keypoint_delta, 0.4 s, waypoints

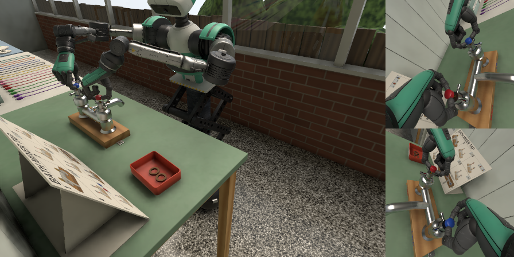R -485 372 858, 0 100 1, 7 1 -100, 8, tips 18 31 106, 18 63 108, 6 45 63, -10 43 56, -22 41 51. L -350 372 734, -6 100 -6, 100 6 7, 7, tips 18 -31 106, 19 -62 108, 6 -45 63, -10 -42 56, -22 -41 51. Base. Camera 1380, -2 56 83, 100 4 0

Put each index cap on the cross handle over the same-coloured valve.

R501504504495502482494500498t500502499i501495498m500500500r500500500l501500500 L501508501493499499507500500t500498499i501505498m500501501r500500500l501500500 B500500500
